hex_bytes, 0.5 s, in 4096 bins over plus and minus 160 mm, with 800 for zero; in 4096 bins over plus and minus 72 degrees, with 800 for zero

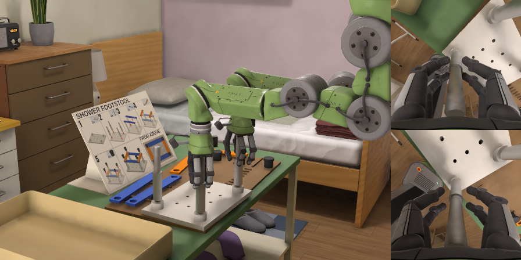R 147 601 1690, 0 100 0, -46 0 89, 41, tips 18 -28 147, 18 28 146, -18 29 146, -18 -29 147. L 19 597 1481, 0 100 0, -22 0 97, 21, tips 19 19 147, 18 -19 147, -18 -19 147, -18 19 147. Base. Camera 741, 0 29 96, 100 -1 0

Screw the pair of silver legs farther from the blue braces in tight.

800800800800800800D128008648008007B38008007B880080085D8008017FE7FB800800800FB980079C80080086B80180085C8018007A4801800800800
